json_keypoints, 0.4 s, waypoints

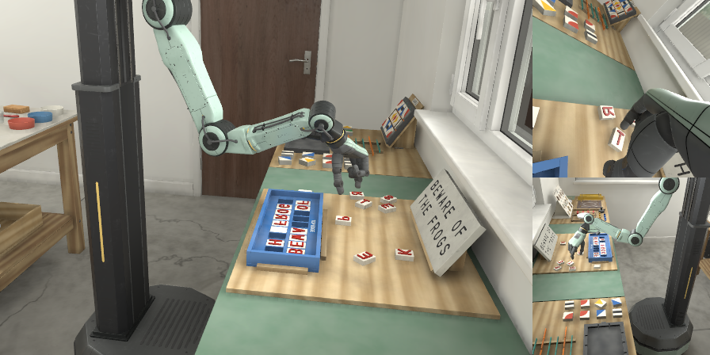R 658 -39 81, 14 -10 -99, 63 77 1, 39, tips 20 16 148, 19 96 150, 8 52 89, -13 49 80. Base. Camera 599 -1521 614, -13 93 -33, 99 15 3
{"arm": {"points": [641.0, -27.2, 199.0, 638.9, -62.2, 80.4, 676.6, -16.2, 81.1], "thumb": [19.8, 15.6, 148.4], "index": [19.4, 96.1, 150.0], "middle": [8.2, 52.2, 89.4], "ring": [-13.4, 48.7, 79.7]}, "base": [0.0, 0.0, 0.000]}

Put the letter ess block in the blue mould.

{"arm": {"points": [752.5, 32.4, 182.7, 751.8, -1.8, 63.9, 789.4, 44.0, 65.3], "thumb": [19.7, 15.7, 148.4], "index": [19.4, 96.0, 150.0], "middle": [8.2, 52.2, 89.5], "ring": [-13.4, 49.0, 79.0]}}
